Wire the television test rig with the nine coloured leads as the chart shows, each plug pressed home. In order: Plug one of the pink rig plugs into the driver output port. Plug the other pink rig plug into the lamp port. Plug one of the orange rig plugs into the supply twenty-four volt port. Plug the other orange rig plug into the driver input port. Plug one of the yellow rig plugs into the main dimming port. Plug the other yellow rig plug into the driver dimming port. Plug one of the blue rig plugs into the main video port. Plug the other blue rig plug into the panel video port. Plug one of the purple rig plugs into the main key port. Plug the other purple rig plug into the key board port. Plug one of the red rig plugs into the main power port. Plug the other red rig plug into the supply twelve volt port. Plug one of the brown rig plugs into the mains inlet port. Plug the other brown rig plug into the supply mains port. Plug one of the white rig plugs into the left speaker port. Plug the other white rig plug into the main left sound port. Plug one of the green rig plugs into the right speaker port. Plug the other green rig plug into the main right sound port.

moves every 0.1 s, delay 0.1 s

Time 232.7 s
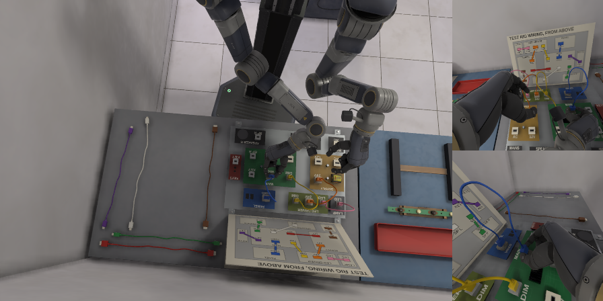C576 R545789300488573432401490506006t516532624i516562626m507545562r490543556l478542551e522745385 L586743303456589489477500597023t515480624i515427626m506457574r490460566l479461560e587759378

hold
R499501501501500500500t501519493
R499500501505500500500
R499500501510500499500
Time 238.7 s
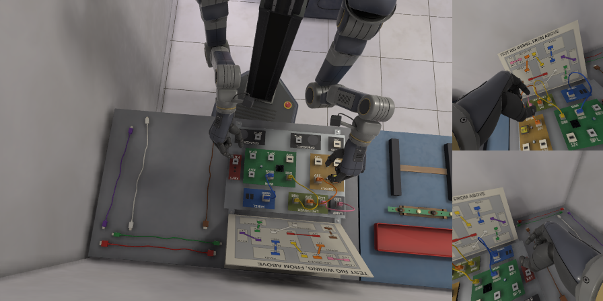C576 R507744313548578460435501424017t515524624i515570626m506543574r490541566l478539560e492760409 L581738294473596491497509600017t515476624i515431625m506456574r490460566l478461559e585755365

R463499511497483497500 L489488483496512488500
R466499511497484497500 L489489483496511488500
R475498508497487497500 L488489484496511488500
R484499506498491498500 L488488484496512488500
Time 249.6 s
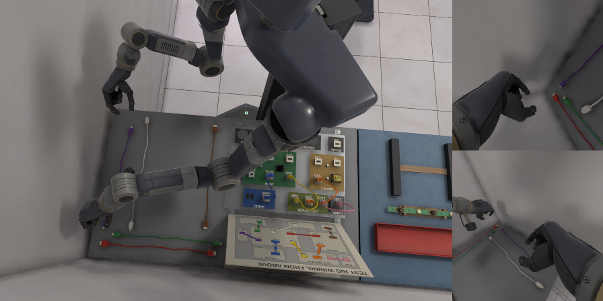C576 R417744345522572435406500467017t515524624i515570626m506543574r490541566l478539560e487760400 L399765253493580440599499486017t515476624i515431625m506456574r490460566l478461559e501746293

L482543504497501501500
L488539503
L494534502499501501500
L498525501
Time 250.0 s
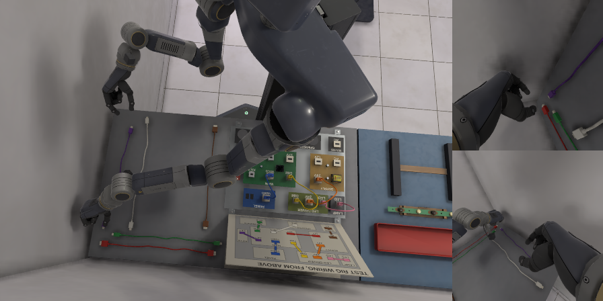C576 R417744345522572435406500467017t515524624i515570626m506543574r490541566l478539560e487760400 L391784254491577437599499485017t515476624i515431625m506456574r490460566l478461559e498744294

L500516500
L501507500
hold
hold
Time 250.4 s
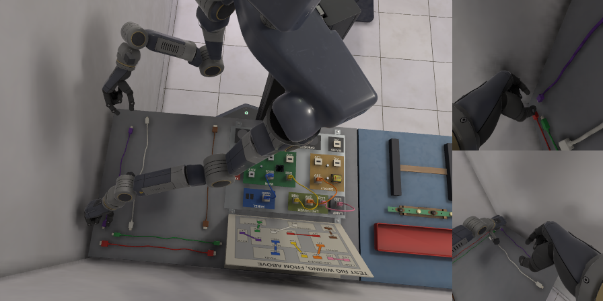C576 R417744345522572435406500467017t515524624i515570626m506543574r490541566l478539560e487760400 L391792255490577437599500485017t515476624i515431625m506456574r490460566l478461559e497744295

hold
hold
L501499499
L501498498
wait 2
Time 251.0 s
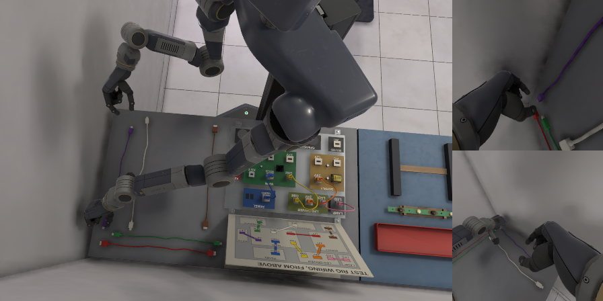C576 R417744345522572435406500467017t515524624i515570626m506543574r490541566l478539560e487760400 L391792254490577437599500485017t515476624i515431625m506456574r490460566l478461559e497744295

hold
L502509502495500501500t500494500i500504500
L503519504491501502500
L503519504490501502500t500494500i500504500
L502513503491501502500t500495500i500504500
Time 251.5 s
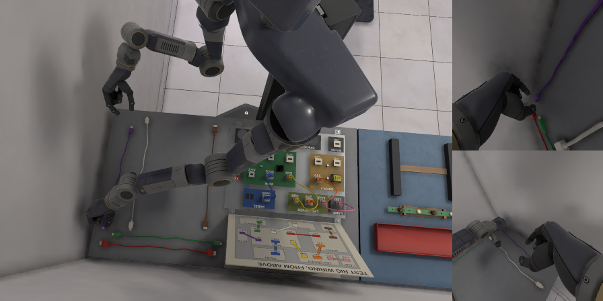C576 R417744345522572435406500467017t515524624i515570626m506543574r490541566l478539560e487760400 L391796254489572432599500484012t515472624i515434625m506456574r490460566l478461559e498745296

L501507502495501501500t500496500i500504500
L501502501t500496500i500505500
Lt500495500i500505500
Lt500495500i500505500
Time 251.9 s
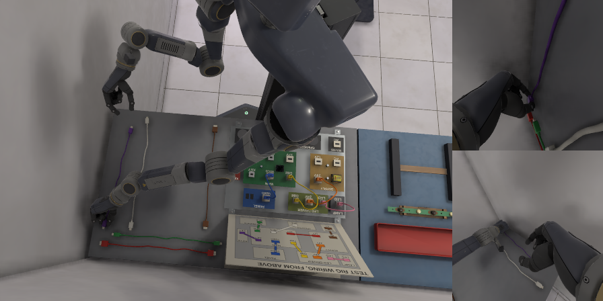C576 R417744345522572435406500467017t515524624i515570626m506543574r490541566l478539560e487760400 L391800255487566426599500483004t515467625i515438625m506456574r490460566l478461559e498745297

Lt501498499i501503499
L502498500t501493497i501508497m500500499r500500499l500500499
L502491501t501492497m500500497r500500497l501500497
L502481502t501493498i501506498
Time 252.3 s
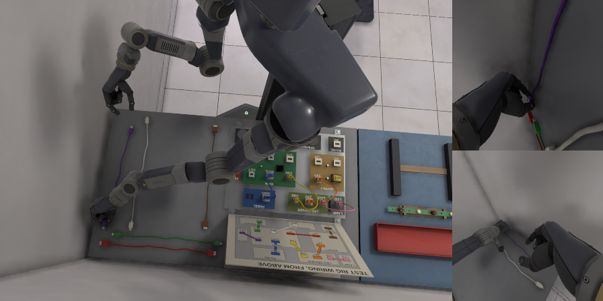C576 R417744345522572435406500467017t515524624i515570626m506543574r490541566l478539560e487760400 L391800255487566426599500483002t515466624i516440625m506456574r490460566l478461559e498745297

L501469504501499500500m500500497r500500497l501499497
L502463506503497500500m500500497r500500497l500500498
R501501500503501500500 L501469506507494501500m500500497l500500498
R500504500506502501500 L500479506511492501500m500500497r500500497l500500498
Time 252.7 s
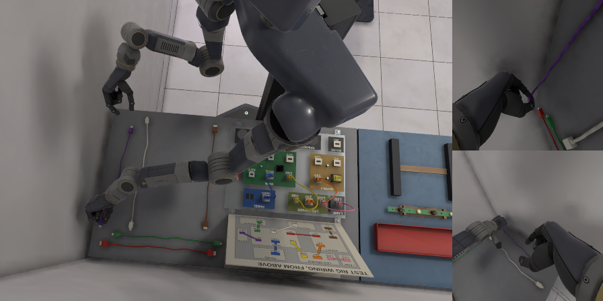C576 R417744345522572435406500467017t515524624i515570626m506543574r490541566l478539560e487760400 L391788257488568427599501485002t515465624i516441625m506456570r490460562l479460556e500747297

R498508498510503501500 L499485505513490501500m500500497r500499498l500499498
R497511497514504501500 L499488505514489502500m500500497
R497513497516504501500 L499489505514488502500r499499499l500499499
R498513498517505501500 L500489505514488501500r499499499
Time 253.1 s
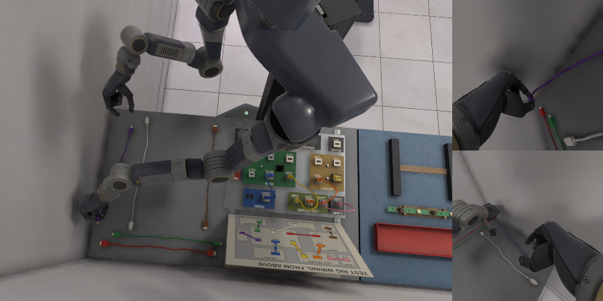C576 R416748344519582445404503472017t515524624i515570626m506543574r490541566l478539560e485760398 L391781260496580440600505500002t515465624i516441625m506456566r490459559l479460553e496744298

R498513498517505501500 L500489505514489501500
R497513497517505501500 L500489505514489502500
R497513497517505501500 L500490505514489502500
R497514497516505501500 L500489504514489501500
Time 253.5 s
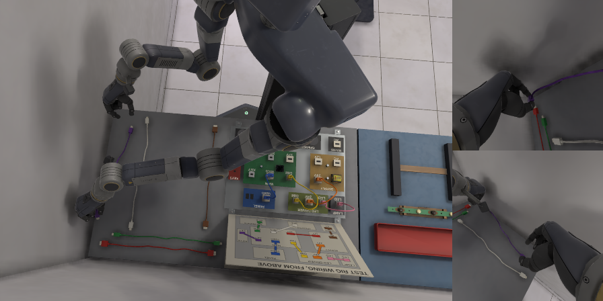C576 R414754344514593467402508480017t515524624i515570626m506543574r490541566l478539560e481759395 L391777262503591459598505519002t515465624i516441625m506456565r490458558l478459553e492741299

R497514497516504501500 L500490504514489501500
R497514497517504501500 L500490505513490502500
R497514497517505502500 L501492503510492501500
R497514497517505502500 L501495502507494500500
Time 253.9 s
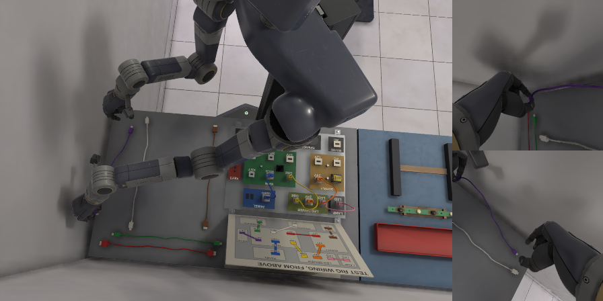C576 R412761344511599491401510489017t515524624i515570626m506543574r490541566l478539560e478757391 L390773265505598480593502535002t515465624i516441625m506456565r490458558l478459553e488737299

R497515497517504501500 L501497501504497500500
R497515497516504501500
R497515497516505501500
R497515497517505501500
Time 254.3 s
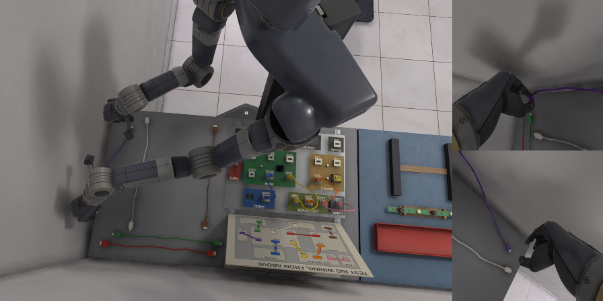C576 R410768343509598516400509499017t515524624i515570626m506543574r490541566l478539560e476756386 L390772266506599487591500541002t515465624i516441625m506456565r490458558l478459553e487735299

R497515497517505501500
R496515498516505502500
R497515498516504502500
R497516498516504501500
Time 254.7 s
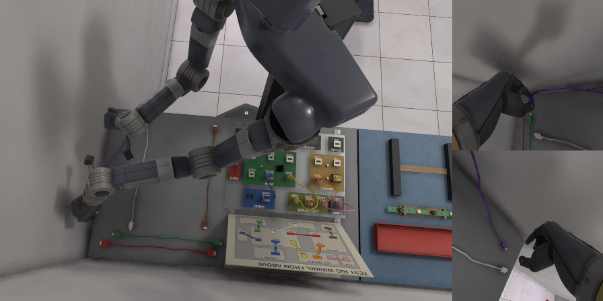C576 R408775343509591540401506509017t515524624i515570626m506543574r490541566l478539560e472753381 L390772266506599487591500541002t515465624i516441625m506456565r490458558l478459553e487736299

R496517498515504501500
R497519498514504501500
R499523499510503501500
R500525500505501500500
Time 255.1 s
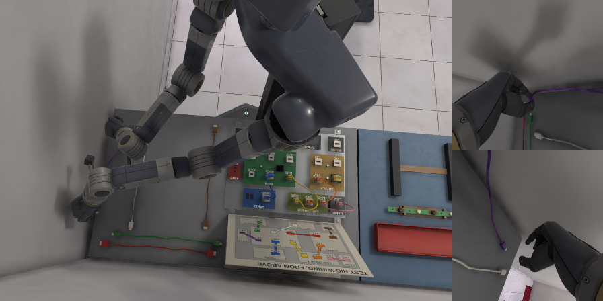C576 R407782342511579560401501516017t515524624i515570626m506543574r490541566l478539560e468748374 L390772266506599487591500540002t515465624i516441625m506456565r490458558l478459553e487736299

R501522501501500500500
R501515501
R501508501
hold
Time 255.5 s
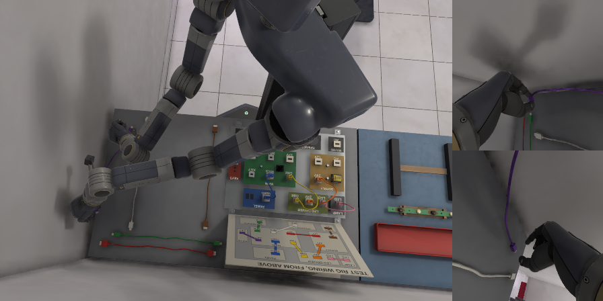C576 R406792342511576563402500517017t515524624i515570626m506543574r490541566l478539560e468747373 L390772266506599487591500540002t515465624i516441625m506456565r490458558l478459553e487736299

hold
hold
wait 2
R500498500 L501499501
hold
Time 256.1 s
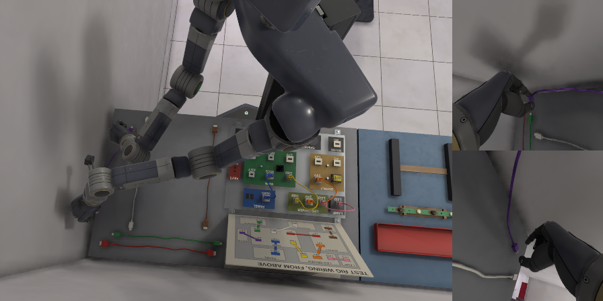C576 R406792342511577563402500517017t515524624i515570626m506543574r490541566l478539560e468747373 L390772266506599487591500540002t515465624i516441625m506456565r490458558l478459553e487736299

R501499501 L501500501
hold
hold
hold
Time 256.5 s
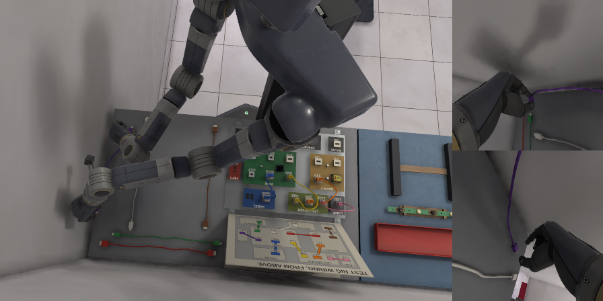C576 R406792342511577563402500517017t515524624i515570626m506543574r490541566l478539560e468747373 L390772266506599487591500540002t515465624i516441625m506456565r490458558l478459553e487736299

L501499501
R500503500501502500500t500505500i500495500
R498511500502506500500
R497517500502509500500t500505500i500494500
R498516500502510499500t500504500i500494500
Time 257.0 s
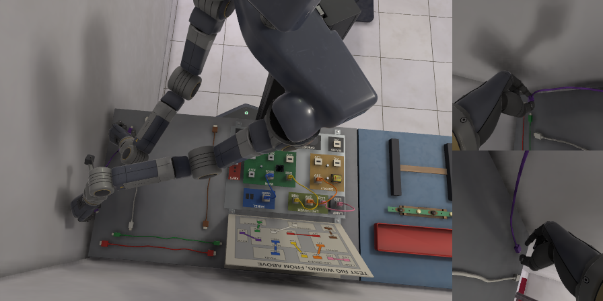C576 R406795342515575564403500523011t515528624i516566626m506543574r490541566l478539560e467745370 L390772266506599487591500540002t515465624i516441625m506456565r490458558l478459553e487736299

R500511501501508499500t500504500i500494500
R501504501500504500500t500504500i500494500
Rt500504500i501494500
Rt500504500i501493500
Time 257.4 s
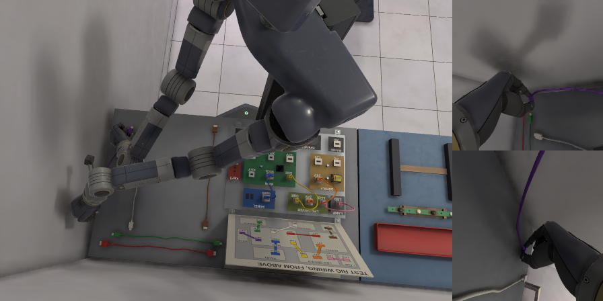C576 R405799342522574564405500533004t515533624i515561626m506543574r490541566l478539560e463739364 L390772266506599487591500540002t515465624i516441625m506456565r490458558l478459553e487736299

Rt500502499i501495498
Rt500507497i501490496m500500499r500500499l501500499
R502498501t501513495i502486494m500500497r500500497l501500497 L503497501500500501500
R501490498t502515495i503485494 L508491502502499502500
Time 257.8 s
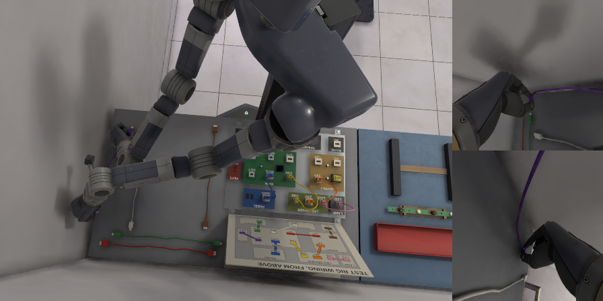C576 R406799342522574563405500532002t515533624i516558626m506544574r490541565l479539559e463739364 L390772266506599487591500540002t515465624i516441625m506456565r490458558l478459553e487736299

R500480494t502511497i502490497m500500497r500500497l501500497 L514483503504498502500
R499468491499500501500t501506498i501494498m500500497r500500497l501501497 L522474503507497503500
R499464490498501503500m500500497 L528467504509497504500t501492498i501507498
R499470490495504505500m500500497r500500497l500500498 L531464505510497505500t501491497i501508497m500499499r500499499l500500499
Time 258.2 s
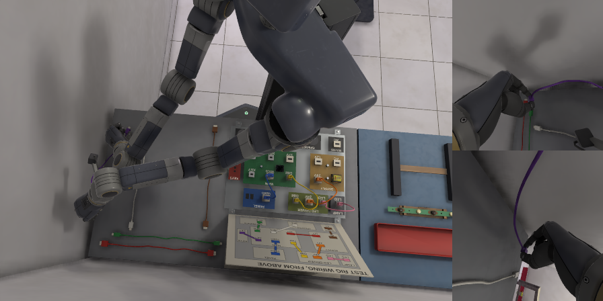C576 R405789339521575562405499533002t515533624i516558626m506544570r490540561l479539555e463738363 L397764267501600495590501544002t515465624i516441625m506456565r490458558l478459553e490739300

R498478492492506507500m500500497l500501498 L532464506510496505500t501489497i501510497m500499498r500499498l500499499
R498484494489507509500m500500497r500501498 L532464506510496504500t502488496i502511496l500499499
R499488495488507510500l500501499 L531463506510496504500t502487496i502513496r500499499
R500489495489507511500 L530464506510497504500m500500499r500499499
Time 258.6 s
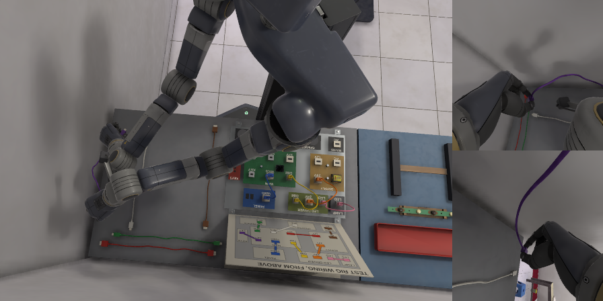C576 R404781334517585549409494542003t515533624i516558626m506544566r490541559l479541553e463739363 L411748270493599510587502549002t515465624i516441625m506455564r490458557l478458552e495744301

R500489495489507511500 L527469505509497504500
R499489495488507510500 L520477504507498502500i502513495l500500499
R499489495488508510500 L512486503504499501500
R499489495488508511500 L505493502t501488496i502511496
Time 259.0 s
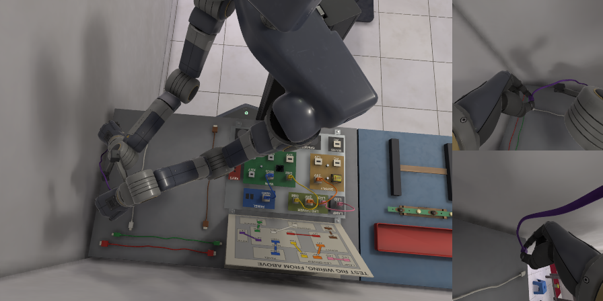C576 R403776331507595531416489553003t515533624i516558626m506544566r490541558l479541553e465742366 L421736273487597520585501552002t515465624i516441625m507455563r490457556l478458551e495744301

R500490495489507511500 Lt501492498i501507498
R500490495489507510500 Lt501494499i501505499l501500501
R500489495488507510500 Lm500500501r500501501l501501501
R500490495488508511500 Li501506498
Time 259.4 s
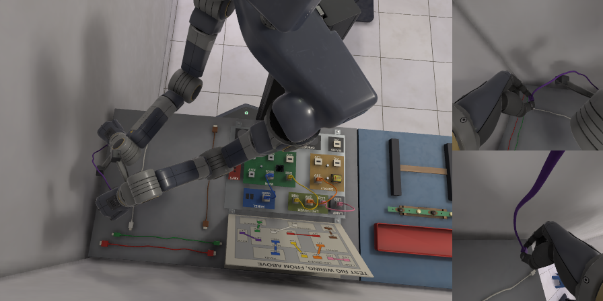C576 R402772327494599514425486565003t515533624i516558626m506544566r490541558l479541553e468744367 L421735273486597521585501553002t515465624i516440626m507455563r490457556l478458551e495744301

R500490494488508511500 Lm500501502r500501501l501501501
R500490494488507510500
R500490495488507510500
R500490495488507511500
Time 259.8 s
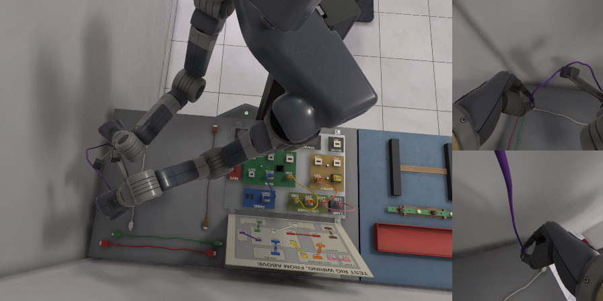C576 R401768324479598496435489575003t515533624i516558626m506544566r490541558l479541553e470746368 L421735273486597521585500553002t516465625i516440625m507456565r490458557l479459552e495744301

R500490494488507511500
R500491494489507510500
R500491495489507510500
R500491494488507510500
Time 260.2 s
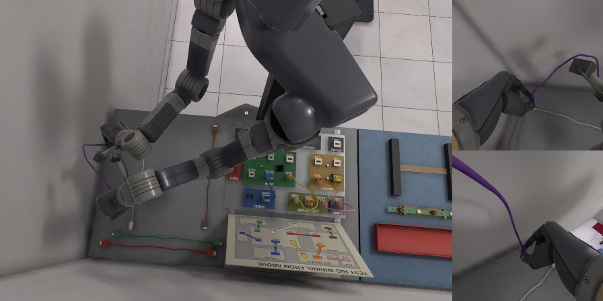C576 R400763320462591483445493583003t515533624i516558626m506544566r490541558l479541553e473747369 L421735273486597521585500553002t516465625i516440625m507456565r490458557l479459552e495744301

R500493495489507509500
R500494497492505507500
R500496498496503504500t502507498r499501500
R501498500498501502500
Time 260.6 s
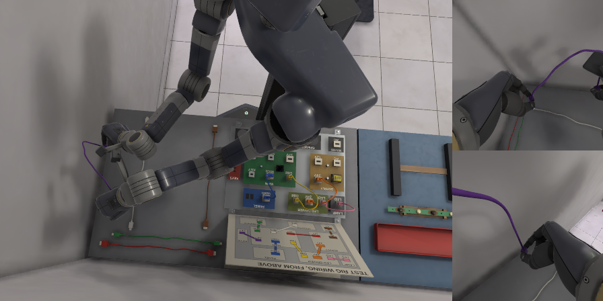C576 R400760318450583474453500588003t515533624i516558626m506544566r490541558l479541553e474748370 L421735273486597521585500553002t516465625i516440625m507456565r490458557l479459552e495744301

hold
hold
Lt500494498r500500501
B498499504
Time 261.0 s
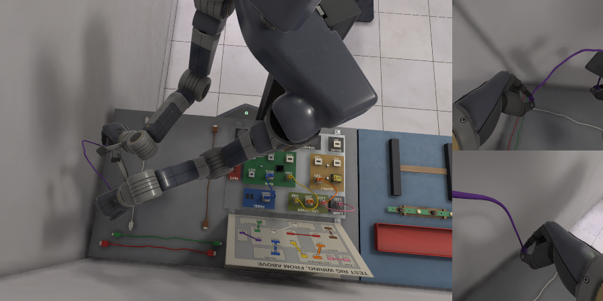C576 R400760318449582473454500589003t516533624i516558626m506544566r490542558l479541553e475748370 L421735273486597521585500553002t516465625i516440625m507456565r490458557l479459552e495744301

B495496511
B491492520
B486488530
B482485539
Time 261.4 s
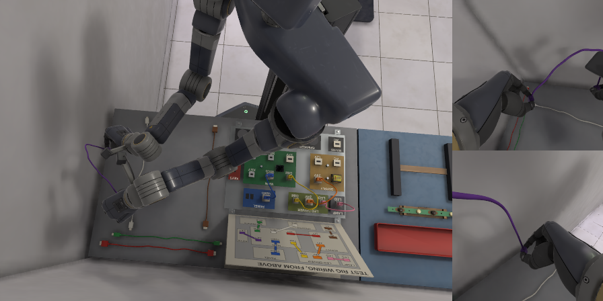C576 R403760315450582471450500586003t516533624i516558626m506544566r490542558l479541553e476748370 L427735271486597521583500556002t515465624i516440625m507456565r490458558l479459552e498744302

B479481547
B477478554
B474476560
B471474566
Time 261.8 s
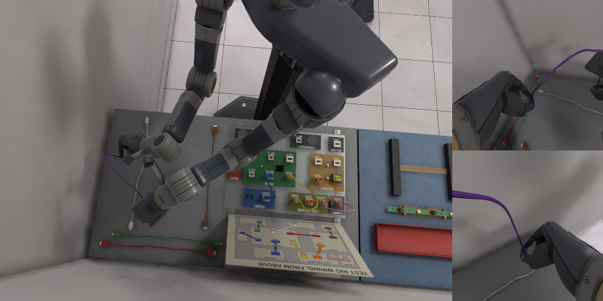C576 R418760308455582464437500578003t516533624i516558626m506544566r490542558l479541553e480748373 L448735268483597518573500568002t515465624i516440625m507456565r490458558l479459552e512744309

B469471571
B468469574
R500499502 B467469577
B466468579
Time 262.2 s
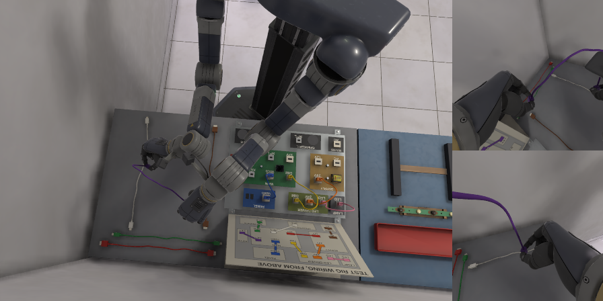C576 R440760301464582455421500562003t516533624i516558626m506544566r490542558l479541553e486748379 L478735269479597514556501583002t515465624i516440625m507456565r490458558l479459552e531744323

B466468579
B466468578
B467469577
B468470574
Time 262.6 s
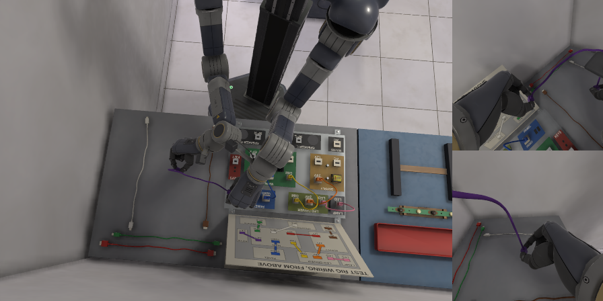C576 R465760300477582447409500541003t516533624i516558626m506544566r490542558l479541553e491748386 L510735278476597508534500594002t515465624i516440625m507456565r490458558l479459552e548744343

Rt500507498 B470472570
B472474565
B474476559
B477479552
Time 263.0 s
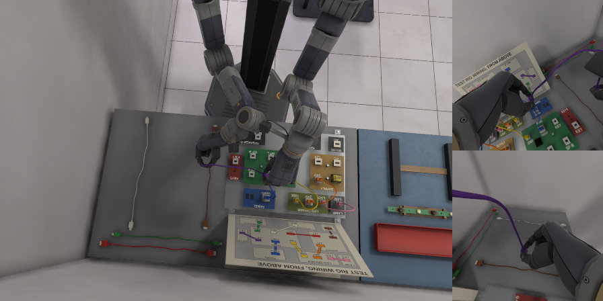C576 R487760304488582444402500521002t516533624i516558626m506544566r490542558l479541553e494748394 L535735292475597503514501599002t515465624i516440625m507456565r490458558l479459552e559744364

B480483544
B484486536
B488489528
B492493519
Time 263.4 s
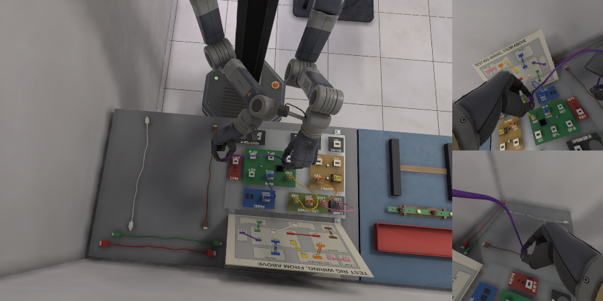C576 R499760309496582443400500508002t516533624i516558626m506544566r490542558l479541553e495748399 L549735303475597500501501600002t515465624i516440625m507456565r490458558l479459552e564743379

B495497509
hold
hold
hold
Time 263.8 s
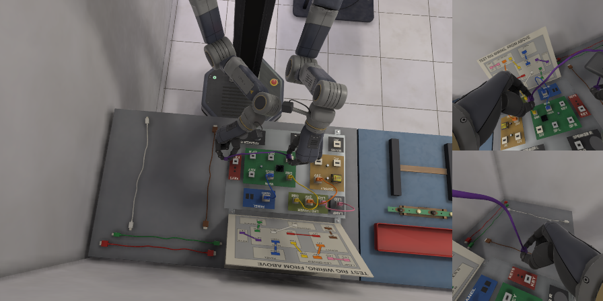C576 R502760310497582443400500505002t516533624i516558626m506544566r490542558l479541553e495748401 L551735305475597499498501600002t515465624i516440625m507456565r490458558l479459552e565743383

hold
hold
R503505504498500501500t501508498i501492498r500500499 L493500502t500493498i501507498
R508512506497501502500t501509498i501491497m500501498l500501499 L486502502500501500500t500492497i501508497m500499499r500499499l500499500
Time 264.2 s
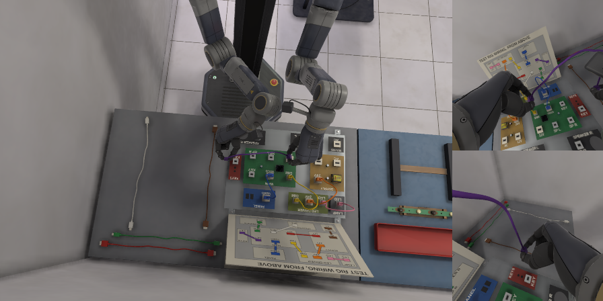C576 R502760310497581442400500506002t516533624i516558626m506544566r490542558l479541553e495748401 L551735305475597499498501600002t515465624i516440625m507456565r490458558l479459552e565744383

R515522509494501504500r500501498 L484503502t500491497i501509497r500499498l500499499
R519530511492501505500m500501498 L485502501t501491497m500499498
R518533511493501505500l500500499 L491501501
R514532509495501504500
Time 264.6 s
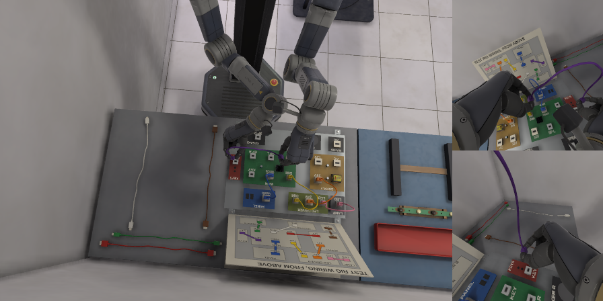C576 R509771313491575435400494507003t516533624i516558626m506545564r490543557l478542552e495751405 L545736305475597499499500600002t515465624i516440625m507455563r490457557l478458551e563744384

R507529505497501502500
R502525502
R500519501t501512497i502489497m500500499 L499499501
R500512501t501510497i502491497
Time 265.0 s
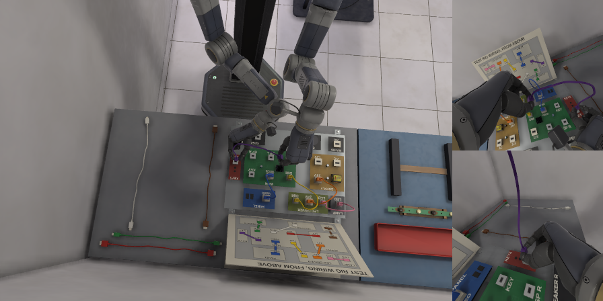C576 R511784315488572432401492509003t516533624i516558626m506545563r490543556l478542551e496751407 L545736305475597499499500600002t515465624i516440625m507455563r490457556l478458551e563744384

R499505502
hold
R500499501
hold
hold
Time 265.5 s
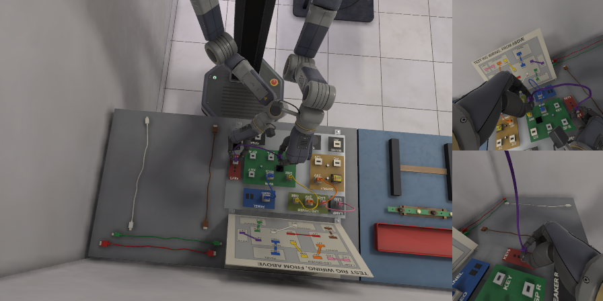C576 R511786315488573432401492508003t516534624i517558626m506545563r490543556l478542551e496751407 L544736306475597499499500600002t515465624i516440625m507455563r490457556l478458551e563744384

R499502501
R498505501500501499500
R498506501
R499504500
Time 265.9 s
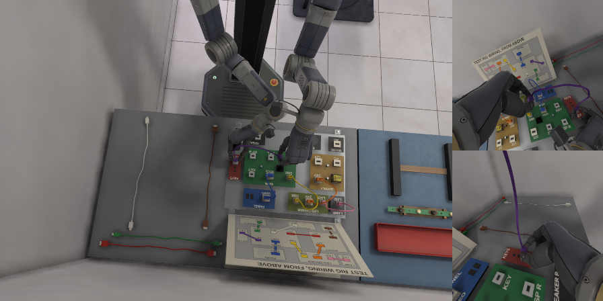C576 R511788315488573432401493509003t516534624i517558626m506545563r490543556l478542551e496751407 L544736305475597499499500600002t515465624i516440625m507455563r490457556l478458551e563744384

R501502500
R503501501
R503501501
R502501501
